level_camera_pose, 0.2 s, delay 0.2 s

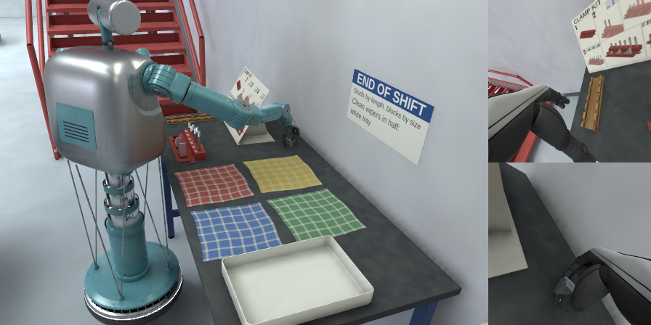R 234 812 1663, 0 100 0, 70 0 71, 37, tips 15 20 124, 21 72 125, 4 73 125. L -393 645 1845, 0 100 0, -44 0 -90, 96, tips 15 12 123, 21 -106 124, 4 -106 125. Base. Camera 834, 1 49 87, 100 -2 0
R559703666500600500570500571037t500500500i500500500m500500500 L402661711500600500456500410096t500500500i500500500m500500500 B500500500

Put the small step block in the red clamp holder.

R559703666500600500570500571025t500506500i500492500m500493500
